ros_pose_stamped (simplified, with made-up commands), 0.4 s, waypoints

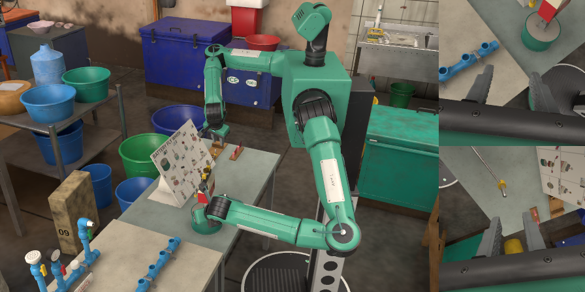R 416 -139 342, -7 -40 -91, 86 -49 15, 30. L 444 344 305, 30 -64 -70, -91 -42 -1, 50. Base. Camera 337 1480 1277, 4 -86 -51, -100 -5 0
right_pose: {position: {x: 0.4161, y: -0.1395, z: 0.3423}, orientation: {x: 0.852, y: 0.481, z: -0.132, w: 0.160}}
right_gripper: {position: 0.0298}
left_pose: {position: {x: 0.4439, y: 0.3441, z: 0.3054}, orientation: {x: 0.777, y: -0.497, z: 0.327, w: 0.204}}
left_gripper: {position: 0.0503}
base: {forward: 0.0000, left: 0.0000, turn_left: 0.000}

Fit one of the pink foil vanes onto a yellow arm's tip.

right_pose: {position: {x: 0.3985, y: -0.2320, z: 0.3012}, orientation: {x: 0.939, y: 0.247, z: -0.106, w: 0.216}}
right_gripper: {position: 0.0348}
left_pose: {position: {x: 0.4440, y: 0.3444, z: 0.3052}, orientation: {x: 0.777, y: -0.497, z: 0.327, w: 0.204}}
